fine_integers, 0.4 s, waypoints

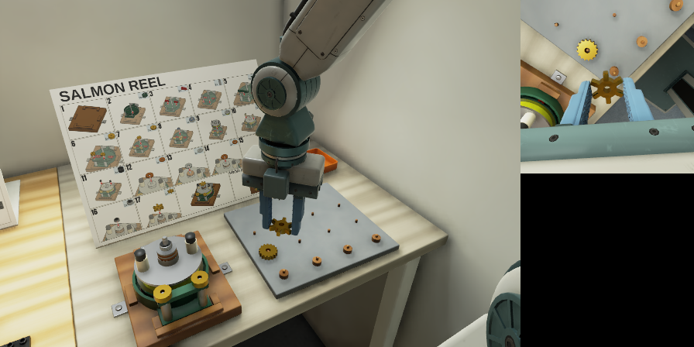R 428 9 892, -1 0 -100, -74 -67 0, 37. Base. Camera 53 256 1268, 74 -41 -53, -49 -87 -1
42832,949,89239,-28684,12798,115,3657,0,0,0

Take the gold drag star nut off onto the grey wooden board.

40943,-4871,86239,-23008,21420,49,2658,7,2,4
